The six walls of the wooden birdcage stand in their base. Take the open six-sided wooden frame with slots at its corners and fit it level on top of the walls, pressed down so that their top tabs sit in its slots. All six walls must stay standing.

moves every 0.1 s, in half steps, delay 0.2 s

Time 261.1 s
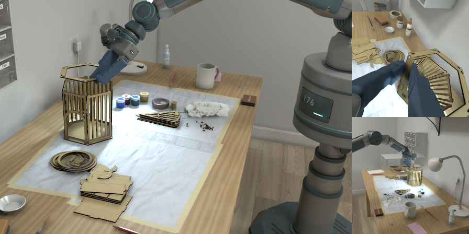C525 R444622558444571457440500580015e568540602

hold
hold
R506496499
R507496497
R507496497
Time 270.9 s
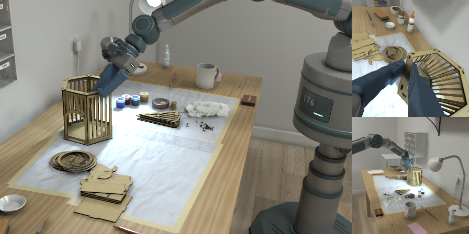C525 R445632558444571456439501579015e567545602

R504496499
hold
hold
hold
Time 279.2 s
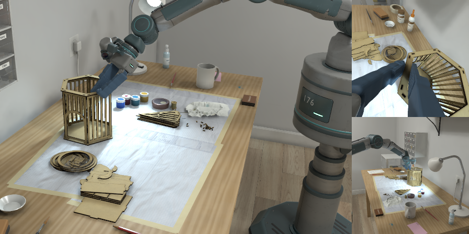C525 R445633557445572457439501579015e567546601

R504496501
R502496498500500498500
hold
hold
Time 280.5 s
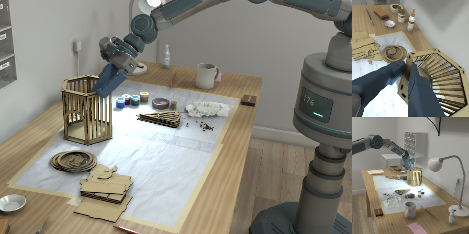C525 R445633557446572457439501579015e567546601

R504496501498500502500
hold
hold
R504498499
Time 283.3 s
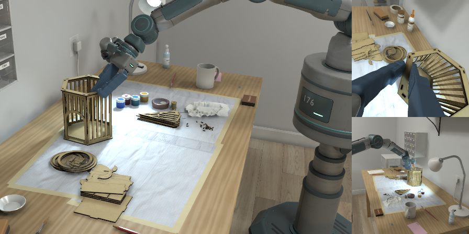C525 R445633557445572457440502580015e567546602

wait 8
R504496501498500500500
hold
hold
hold
hold
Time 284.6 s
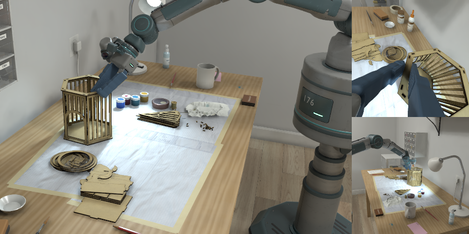C525 R445633558445571456440503580015e566546602

hold
hold
hold
hold
R504498501
hold
hold
R504498499
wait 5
R504494499
hold
hold
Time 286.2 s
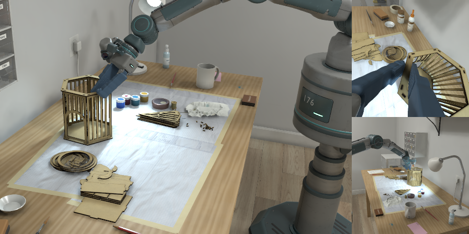C525 R445633558445572457440502580015e566546602

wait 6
R504498501
hold
R504498501
hold
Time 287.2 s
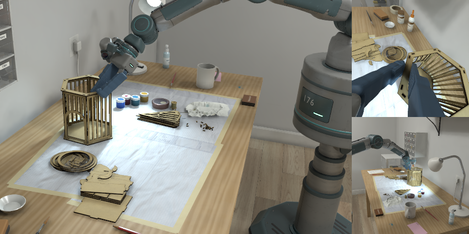C525 R445633557445571456440503580015e566547602

hold
hold
hold
hold
R504496499498500500500
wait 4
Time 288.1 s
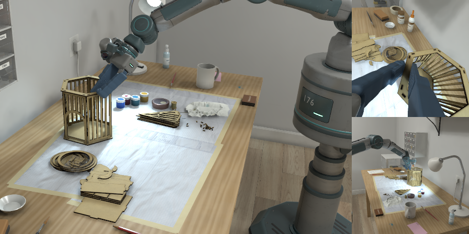C525 R445633557445571456440504580015e566547602

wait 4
R504498501500500502500
hold
hold
hold
R504498499500500502500
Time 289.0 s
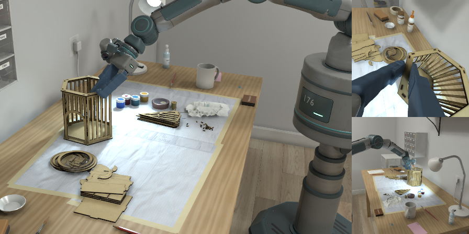C525 R445633557445571456440503580015e566547602

hold
hold
hold
hold
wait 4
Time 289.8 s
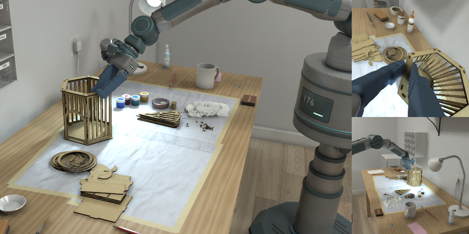C525 R445633557445570456440503580015e566547602

hold
R504498501498500500500
hold
hold
R504500499
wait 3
R504496501
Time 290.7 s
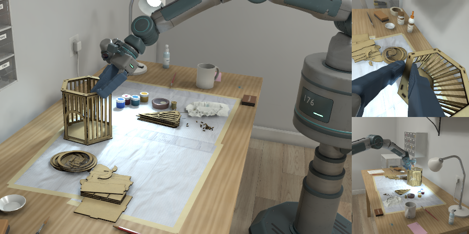C525 R445633558445570455440504580015e566547602

hold
hold
hold
R504498499500500500512
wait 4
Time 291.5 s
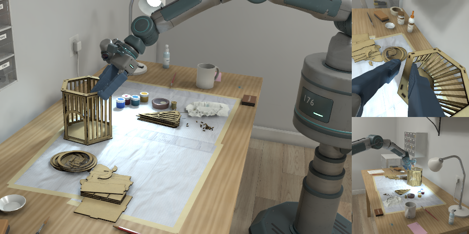C525 R445633557445570455440504580027e566547602

R504494501
R504494501500500500506
hold
R504498501500500500507
R502500502
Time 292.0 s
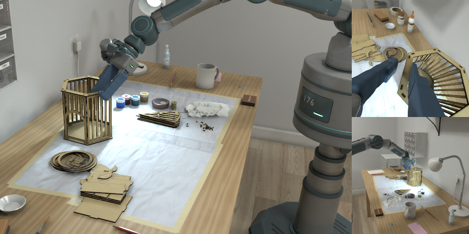C525 R445633557445570455440504580033e566547602

R503494505
R507478507
R513462508
R517458510
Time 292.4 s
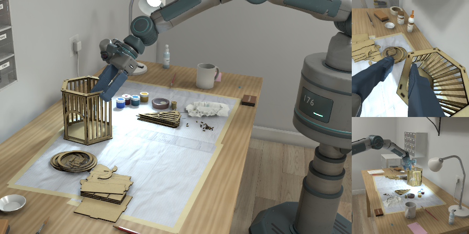C525 R445633558445570455440504580040e566546603

R519456511
R522452515
R526448518
R526448518
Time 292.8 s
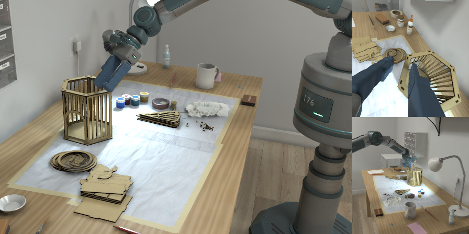C525 R447624561445570455440504580040e570536604

R524452518
R520462515
R515472508
R510486503
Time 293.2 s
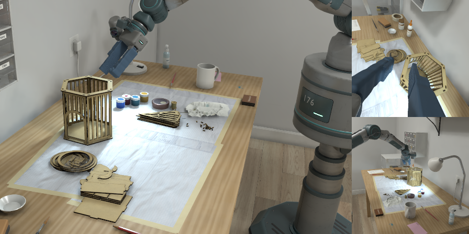C525 R452614565445570455440504580040e574526607

hold
hold
hold
R504496499
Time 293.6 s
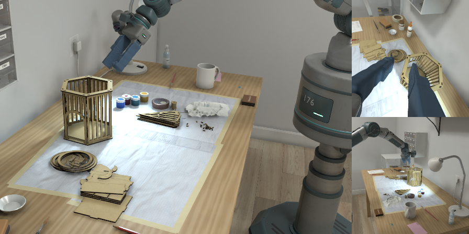C525 R453612566445570455440504580040e575524607

hold
hold
hold
hold
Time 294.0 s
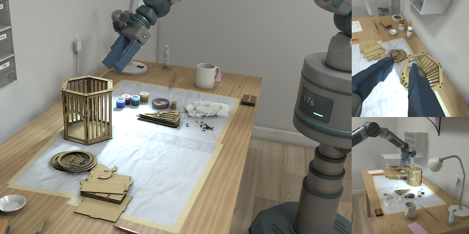C525 R453611565445570455440504580040e575524607

hold
hold
hold
hold
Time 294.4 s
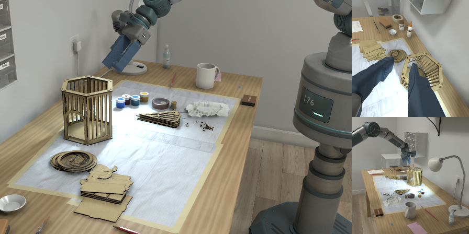C525 R453611565445570455440504580040e575524607

done
